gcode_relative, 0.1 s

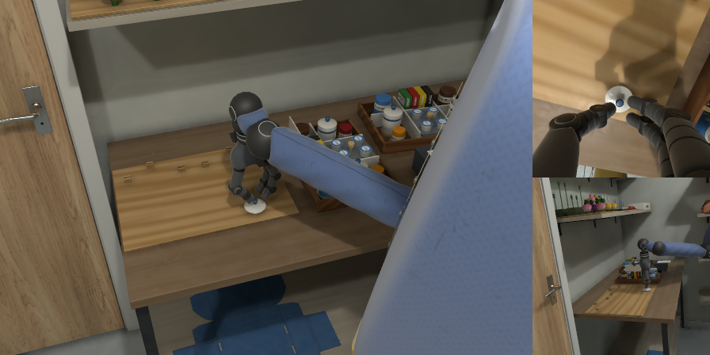R 711 -352 65, -2 -5 -100, -37 -93 6, 17, tips 0 -20 177, 15 19 178, -15 19 178. Base. Camera 2 521 1021, 48 -62 -63, -80 -60 -2

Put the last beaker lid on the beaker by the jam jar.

G91 G1 X0.9 Y0.5 Z-3.4 A0.0 B0.0 C0.0 S17.1
